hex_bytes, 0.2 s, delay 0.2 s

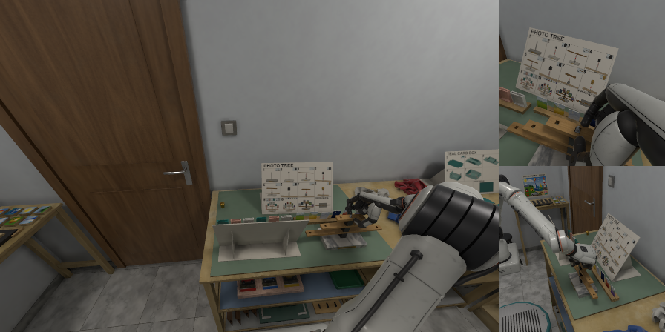R 469 617 519, -42 91 -3, -8 -1 100, 9, tips 25 45 155, 25 87 157, 9 64 89, -14 62 79, -32 60 72. Base. Camera 775, 0 53 85, 100 0 0

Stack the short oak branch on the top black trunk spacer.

7F7802815800800800FFF800800800800800800800800800800800800800800800800800800
